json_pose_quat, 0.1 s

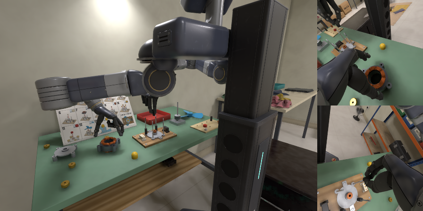R 281 92 170, 0 -1 -100, -65 76 -1, 5, tips 15 37 124, 24 57 125, 6 57 125, -11 43 56, -22 42 51. L 356 306 78, -25 17 -95, 56 83 0, 96, tips 15 12 123, 24 -106 124, 6 -106 126, -10 -40 66, -21 -39 59. Base. Camera -312 503 388, 78 -58 -26, -60 -80 -2
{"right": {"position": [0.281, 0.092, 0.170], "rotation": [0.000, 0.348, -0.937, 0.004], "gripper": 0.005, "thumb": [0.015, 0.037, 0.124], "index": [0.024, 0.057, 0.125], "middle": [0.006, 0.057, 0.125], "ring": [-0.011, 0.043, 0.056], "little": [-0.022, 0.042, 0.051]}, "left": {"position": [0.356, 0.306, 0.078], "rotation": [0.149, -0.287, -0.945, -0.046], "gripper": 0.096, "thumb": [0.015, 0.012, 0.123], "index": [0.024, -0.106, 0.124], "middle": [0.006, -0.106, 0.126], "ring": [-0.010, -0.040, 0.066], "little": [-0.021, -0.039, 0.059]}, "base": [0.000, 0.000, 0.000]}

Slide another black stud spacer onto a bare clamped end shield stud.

{"right": {"position": [0.282, 0.104, 0.150], "rotation": [-0.003, 0.346, -0.938, 0.002], "gripper": 0.000, "thumb": [0.015, 0.046, 0.121], "index": [0.023, 0.052, 0.124], "middle": [0.006, 0.052, 0.123], "little": [-0.021, 0.041, 0.052]}, "left": {"position": [0.357, 0.306, 0.078], "index": [0.023, -0.106, 0.124], "middle": [0.006, -0.106, 0.125], "little": [-0.021, -0.040, 0.059]}}
